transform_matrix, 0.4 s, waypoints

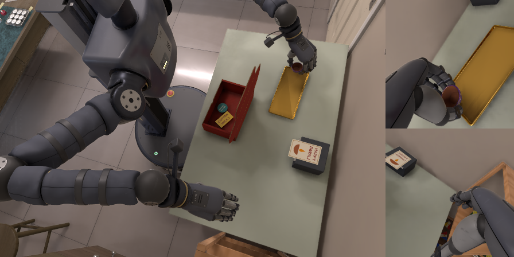R 360 -425 267, 1 8 -100, 100 -9 1, 96, tips 15 -12 123, 21 106 124, 4 106 125, -13 107 122, -28 104 102. L 580 131 52, 2 -1 -100, -80 59 -3, 34, tips 16 -19 124, 21 -68 125, 4 -69 126, -12 -63 122, -28 -91 109. Base. Camera 437 -483 989, -22 31 -93, 97 19 -16
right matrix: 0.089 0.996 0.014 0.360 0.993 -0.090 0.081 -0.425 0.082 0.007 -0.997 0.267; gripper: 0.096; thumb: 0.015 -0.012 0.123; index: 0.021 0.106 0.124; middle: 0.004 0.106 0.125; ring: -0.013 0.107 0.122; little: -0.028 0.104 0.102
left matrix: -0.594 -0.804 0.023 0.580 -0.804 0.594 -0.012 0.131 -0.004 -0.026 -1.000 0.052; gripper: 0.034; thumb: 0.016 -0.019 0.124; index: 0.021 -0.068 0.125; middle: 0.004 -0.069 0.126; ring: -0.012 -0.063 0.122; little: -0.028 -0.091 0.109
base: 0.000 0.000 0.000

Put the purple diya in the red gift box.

left matrix: -0.642 -0.766 -0.008 0.548 -0.766 0.642 0.004 0.090 0.002 0.009 -1.000 0.185; gripper: 0.020; thumb: 0.016 -0.028 0.123; index: 0.021 -0.064 0.124; middle: 0.004 -0.065 0.124
